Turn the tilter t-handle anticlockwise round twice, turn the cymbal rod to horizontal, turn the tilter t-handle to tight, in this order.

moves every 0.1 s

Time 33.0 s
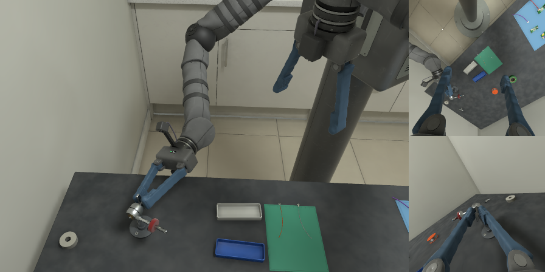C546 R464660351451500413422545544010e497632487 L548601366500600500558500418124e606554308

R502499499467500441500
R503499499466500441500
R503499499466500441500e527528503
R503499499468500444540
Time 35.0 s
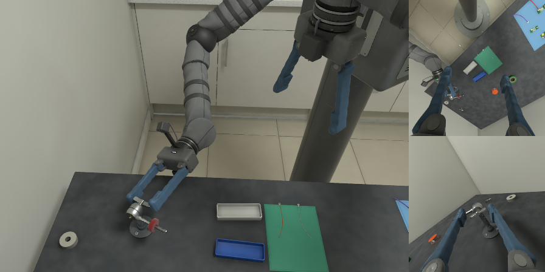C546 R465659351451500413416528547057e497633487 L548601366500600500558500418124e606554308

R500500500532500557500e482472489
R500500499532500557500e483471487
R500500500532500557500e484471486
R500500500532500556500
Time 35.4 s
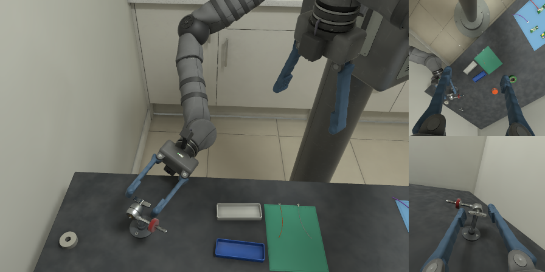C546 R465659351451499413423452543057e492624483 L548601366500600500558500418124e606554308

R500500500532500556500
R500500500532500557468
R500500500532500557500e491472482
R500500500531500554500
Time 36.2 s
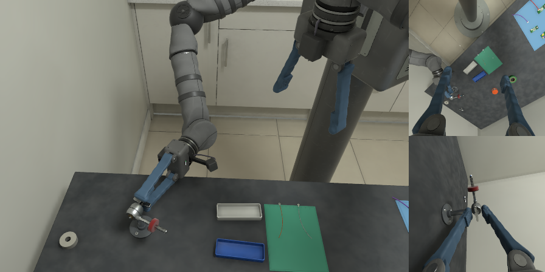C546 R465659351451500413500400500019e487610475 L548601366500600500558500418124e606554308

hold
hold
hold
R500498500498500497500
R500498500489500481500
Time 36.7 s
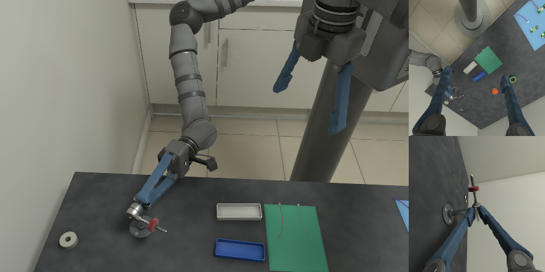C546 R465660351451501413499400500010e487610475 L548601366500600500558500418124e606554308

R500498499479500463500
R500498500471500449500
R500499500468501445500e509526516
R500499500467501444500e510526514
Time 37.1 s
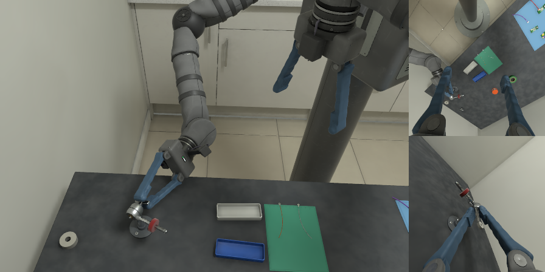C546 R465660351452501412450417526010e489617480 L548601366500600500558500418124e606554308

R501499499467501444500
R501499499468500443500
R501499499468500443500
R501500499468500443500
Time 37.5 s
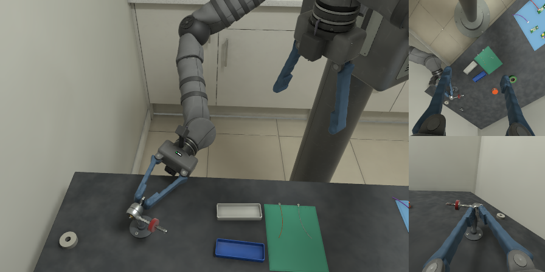C546 R464659351451501413414481548010e493626485 L548601366500600500558500418124e606554308

R501500499468500443500e517527509
R502500499468501443500e518526507
R502500499468501443500
R502500498468501443500
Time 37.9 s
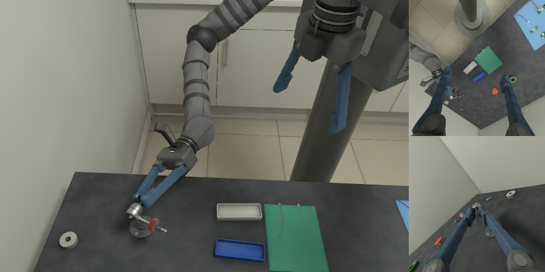C546 R464660351451500413428556541010e499635488 L548601366500600500558500418124e606554308

R502499498468500443500
R503499498467500442500e525526503
R503499498469500446540
R503499498478500462540
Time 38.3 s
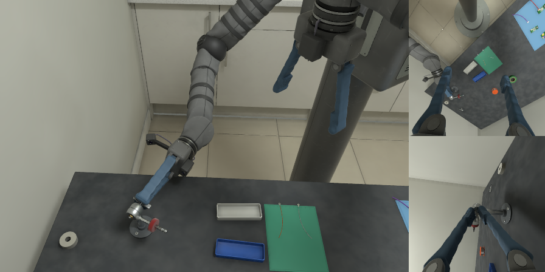C546 R464660351451500413483598510010e507644490 L548601366500600500558500418124e606554308

R503499498488500480540
R503498498496500494540
R501501500500500499531
hold
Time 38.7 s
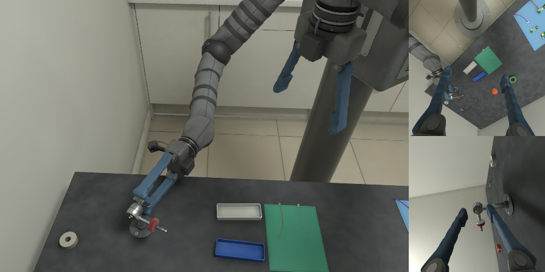C546 R465659351451500413500600500050e510646489 L548601366500600500558500418124e606554308

hold
R500501500500500500500
hold
R500500500
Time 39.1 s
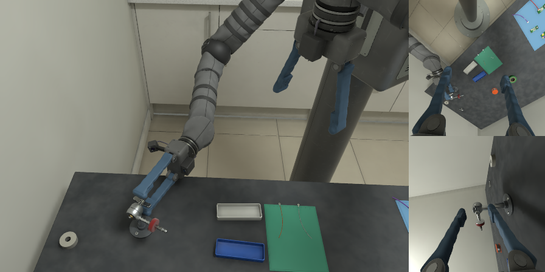C546 R465659351451500413500600500057e510646489 L548601366500600500558500418124e606554308

hold
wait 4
R500501500
hold
hold
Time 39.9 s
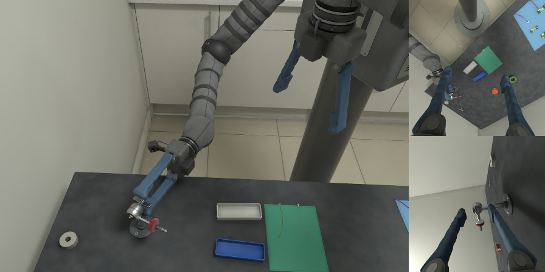C546 R465660351451500413500600500057e510646489 L548601366500600500558500418124e606554308

hold
R500500500510500519500
R500500500521500538500
R499500500530500553500
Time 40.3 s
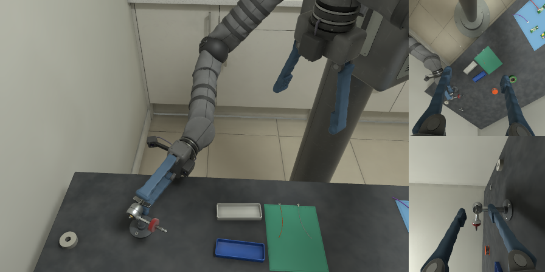C546 R465660351451500413474596514057e508644489 L548601366500600500558500418124e606554308

R499500500532500556500
R499500500532500557500e474471495
R500500500532500557500
R499500500532500557500
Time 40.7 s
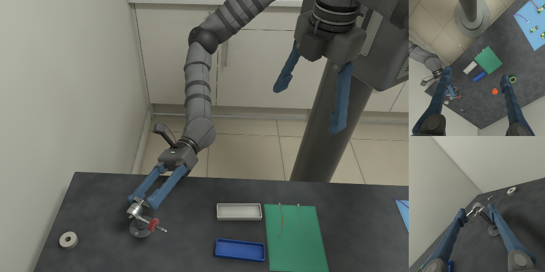C546 R465660351451500413423546543057e499635488 L548601366500600500558500418124e606554308

R500501500532500556500
R500500500532500557500
R500500500532500557500e483472488
R500500500532500557500e484470486
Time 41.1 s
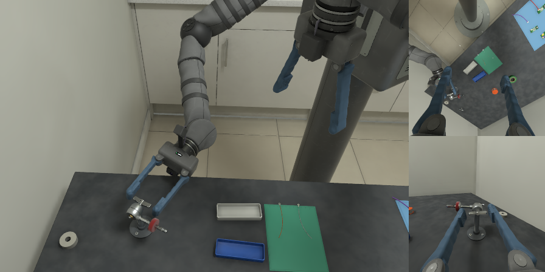C546 R465660351451499413417470547057e493627484 L548601366500600500558500418124e606554308

R499500500532500557500
R500500500533500556500
R500500499533500556468
R501500499532500556500
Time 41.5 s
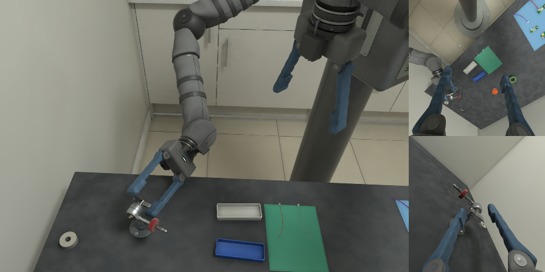C546 R465660351451500413459412523057e489617479 L548601366500600500558500418124e606554308

R500500499530500554500e493474481
R499500500521500538500
R499499500511500520500
hold
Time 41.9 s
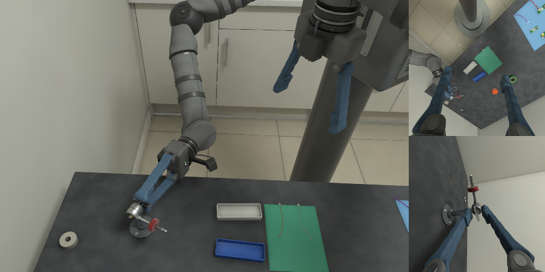C546 R465660351452500413500400500025e487610474 L548601366500600500558500418124e606554308

R500500500501500501475
hold
hold
hold
R501499500498500496500
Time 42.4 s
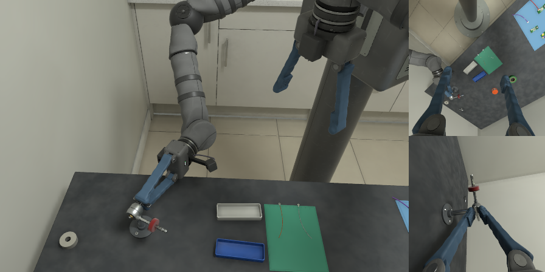C546 R465660351452500413500400500010e487610474 L548601366500600500558500418124e606554308

R501499500489500480500
R501499500479500462500
R501499500472500449500
R501499500469501444500e508526516
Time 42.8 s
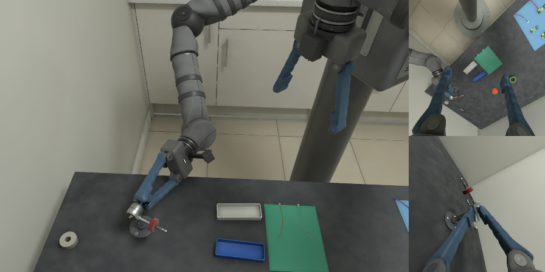C546 R465660351452501412466408518010e488615478 L548601366500600500558500418124e606554308

R501500500468501443500e510526515
R501500500467501443500e512527514
R501500500467500443500
R501500499467500443500
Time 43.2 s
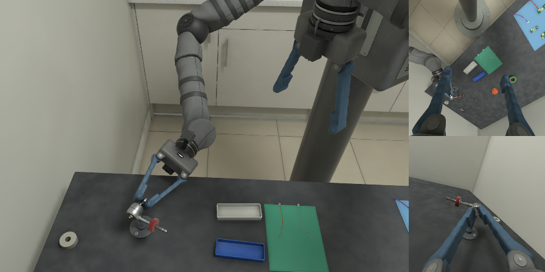C546 R464660351451500413423453543010e491623483 L548601366500600500558500418124e606554308

R501500499468500443500
R501500499468500442500
R502500499468500442500e518526508
R502500499468500442500e520526507
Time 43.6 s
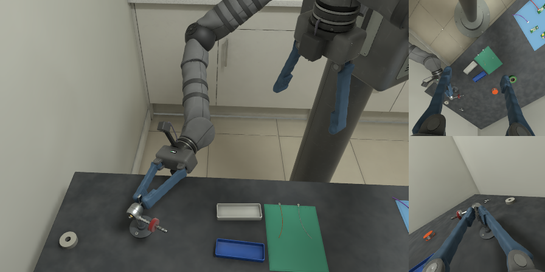C546 R464660351452500412419538545010e497633487 L548601366500600500558500418124e606554308

R502500499468501443500e521526505
R502500499468501442500e524527504
R502500499468500442500e526527503
R502500499469500445540e526526501
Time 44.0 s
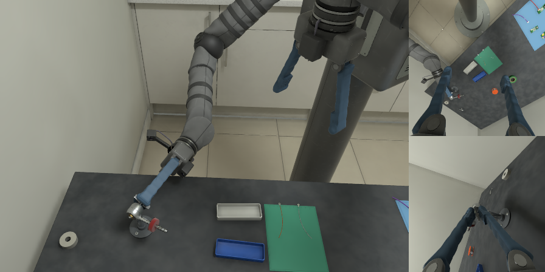C546 R464660351451501413467592519010e505642489 L548601366500600500558500418124e606554308

R502500499478500462540
R502499499488500480540
R501500499496500494540
R500500500499500499520
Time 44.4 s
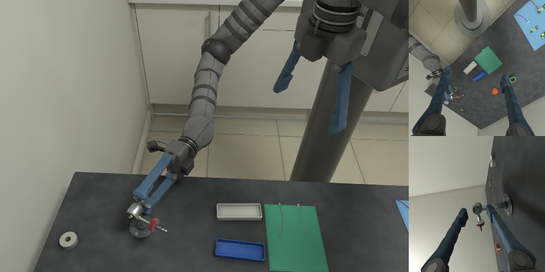C546 R465659351452500413500600500050e510646489 L548601366500600500558500418124e606554308

hold
hold
hold
R500500500502500503500
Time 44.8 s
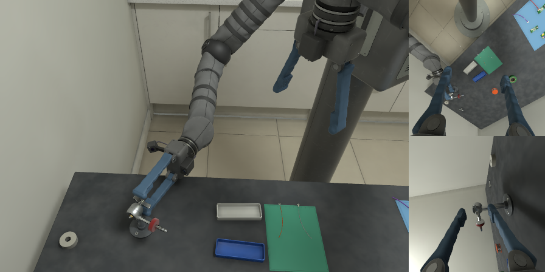C546 R465660351452500413500600500056e510646489 L548601366500600500558500418124e606554308

R500500500511500519500
R500500500521500537500
R500500500528500551500
R500500500531500556500e474473496
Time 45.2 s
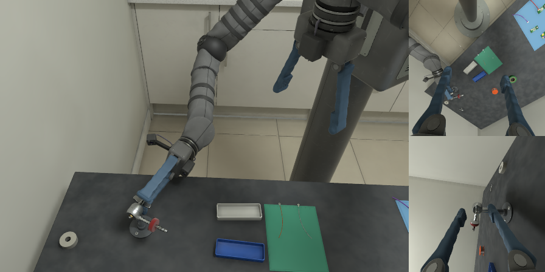C546 R465660351452500413466592519056e505642489 L548601366500600500558500418124e606554308

R500500500532500557500e475472494
R499500500532500557500e477472493
R499501500532500557500e480473492
R499501500532500557500e481473490
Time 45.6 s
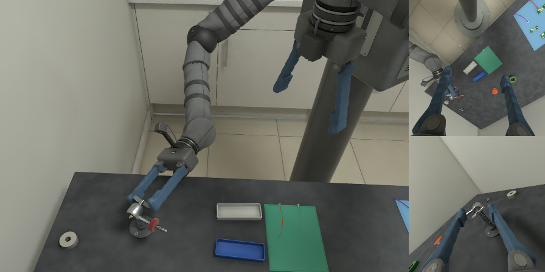C546 R465660351451500413419538545056e497633487 L548601366500600500558500418124e606554308

R500500500532500557500e483473489
R500500500532500557500e484473488
R500500500532500556500e486473487
R500500500532500556500e487473486
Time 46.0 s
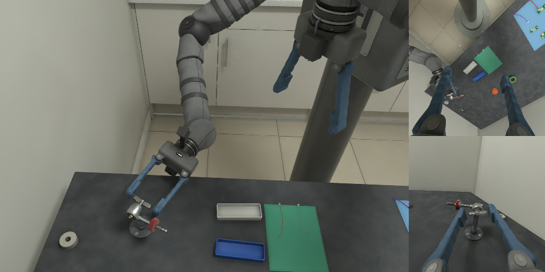C546 R465660351451500413420461545056e492624483 L548601366500600500558500418124e606554308

R500500500532500557500e489473485
R500500500532500557468e490473483
R500500499532500557500
R500499499530500554500
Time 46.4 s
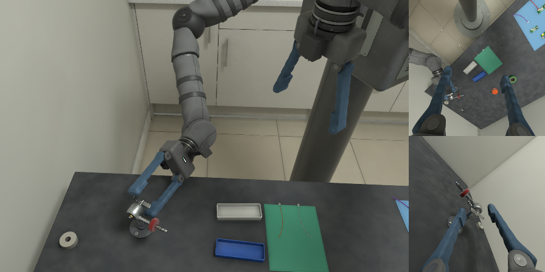C546 R465660351452500412467407519056e488614478 L548601366500600500558500418124e606554308

R499500500522501538500
hold
R500500500
R500500500501500501476
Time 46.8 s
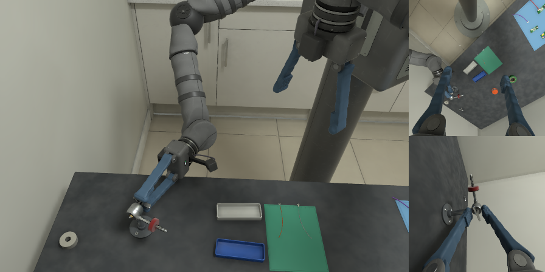C546 R465660351451500413500400500024e487610474 L548601366500600500558500418124e606554308

hold
hold
hold
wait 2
R500499500488500479500
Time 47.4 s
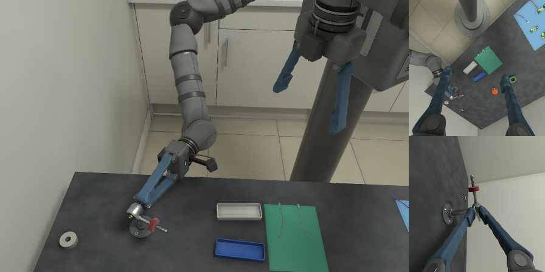C546 R465660351451500413500400499010e487610474 L548601366500600500558500418124e606554308

R500499500477500459500
R500499500468500443500e507525517
R500499500466500440500e509527517
R500500500465501440500e511528516
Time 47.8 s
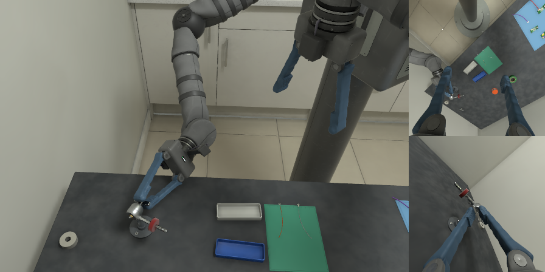C546 R465660351452501413448419528010e489617480 L548601366500600500558500418124e606554308

R501500500466501440500
R501500500466501439500
R501500500466500439500
R501500499465500439500e517529511
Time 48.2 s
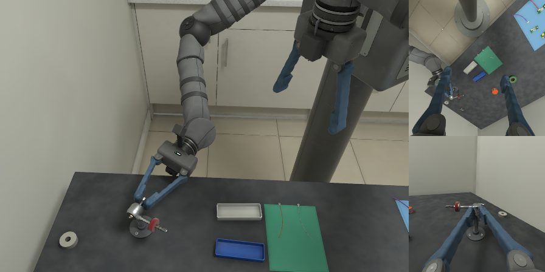C546 R464659351451501413413490548010e493627485 L548601366500600500558500418124e606554308

R501501499466500440500
R502501499466500439500
R502500499466500439500
R502500499466501439500e525528505
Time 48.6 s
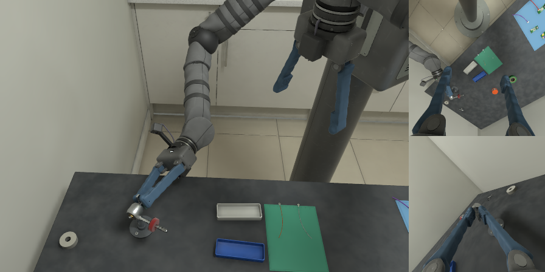C546 R464660351452500412435567536010e500637489 L548601366500600500558500418124e606554308

R502500499467501440500e526527503
R503500499470500446500e524524501
R503500498474500455500e523521500
R503500498480500466500
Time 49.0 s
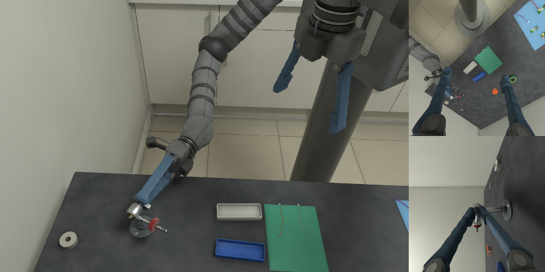C546 R464660351451500413493600505010e508645490 L548601366500600500558500418124e606554308

R503499498485500474500
R503499498490500482500
R503499498492500487500
R503499498494500491500
